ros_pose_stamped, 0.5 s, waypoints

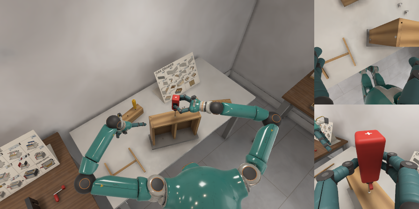R 504 48 441, 46 85 -27, 89 -46 7, 34, tips 0 -21 142, 12 30 148, -12 30 148. L 419 336 338, 29 -28 -91, 10 -94 32, 126, tips 0 92 134, 12 -90 136, -12 -90 136. Base. Camera -203 241 1403, 60 -6 -80, -13 -99 -2
right_pose: {position: {x: 0.5036, y: 0.0481, z: 0.4413}, orientation: {x: -0.669, y: -0.431, z: -0.530, w: 0.292}}
right_gripper: {position: 0.0344}
right_thumb: {thumb_x: 0.0000, thumb_y: -0.0214, thumb_z: 0.1419}
right_index: {index_x: 0.0115, index_y: 0.0299, index_z: 0.1478}
right_middle: {middle_x: -0.0115, middle_y: 0.0303, middle_z: 0.1476}
left_pose: {position: {x: 0.4186, y: 0.3358, z: 0.3381}, orientation: {x: 0.976, y: 0.072, z: 0.139, w: 0.154}}
left_gripper: {position: 0.1261}
left_thumb: {thumb_x: 0.0000, thumb_y: 0.0916, thumb_z: 0.1343}
left_index: {index_x: 0.0115, index_y: -0.0904, index_z: 0.1359}
left_middle: {middle_x: -0.0115, middle_y: -0.0905, middle_z: 0.1359}
base: {forward: 0.0000, left: 0.0000, turn_left: 0.000}

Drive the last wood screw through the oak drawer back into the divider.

right_pose: {position: {x: 0.5083, y: 0.0456, z: 0.4209}, orientation: {x: -0.687, y: -0.421, z: -0.518, w: 0.289}}
right_gripper: {position: 0.0197}
right_thumb: {thumb_x: 0.0000, thumb_y: 0.0158, thumb_z: 0.1217}
right_index: {index_x: 0.0115, index_y: -0.0108, index_z: 0.1297}
right_middle: {middle_x: -0.0115, middle_y: -0.0106, middle_z: 0.1296}
left_pose: {position: {x: 0.4202, y: 0.3360, z: 0.3374}, orientation: {x: 0.976, y: 0.072, z: 0.138, w: 0.154}}
left_thumb: {thumb_x: 0.0000, thumb_y: 0.0913, thumb_z: 0.1346}
left_index: {index_x: 0.0115, index_y: -0.0900, index_z: 0.1359}
left_middle: {middle_x: -0.0115, middle_y: -0.0899, middle_z: 0.1359}
base: {forward: 0.0003, left: -0.0001, turn_left: 0.000}
